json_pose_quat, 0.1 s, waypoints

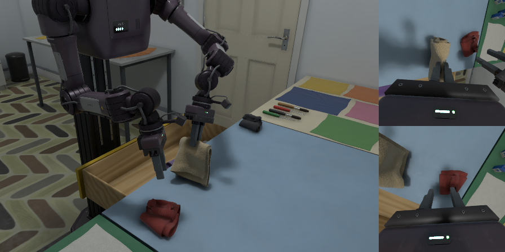R 481 -220 912, 25 0 -97, 54 -83 14, 42. L 468 -42 921, 11 -42 -90, -5 -91 42, 8. Base. Camera 984 -766 1425, -53 72 -45, 80 60 2
{"right": {"position": [0.481, -0.220, 0.912], "rotation": [0.037, 0.949, 0.289, 0.118], "gripper": 0.042}, "left": {"position": [0.468, -0.042, 0.921], "rotation": [0.215, 0.975, -0.013, 0.059], "gripper": 0.008}, "base": [0.000, 0.000, 0.000]}

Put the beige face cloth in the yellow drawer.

{"left": {"position": [0.426, -0.036, 0.931], "rotation": [0.226, 0.972, -0.017, 0.061], "gripper": 0.005}, "base": [0.000, -0.001, 0.000]}
